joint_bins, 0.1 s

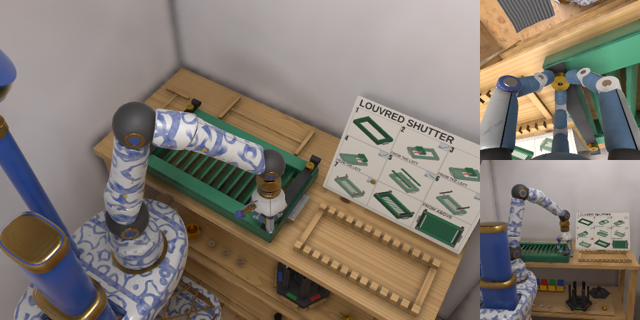R joints 41 8 -11 119 2 53 -90, 288 -288 71, 0 -1 -100, 80 60 0, 19, tips 0 -17 145, 15 9 145, -15 10 146. Torso joints 459. Base. Camera -328 -629 1220, 51 36 -78, 54 -84 -3

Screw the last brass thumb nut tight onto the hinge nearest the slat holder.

124 128 124 128 129 128 174 7 128 128 128 128 128 128 128 128 128 128 128 128 128
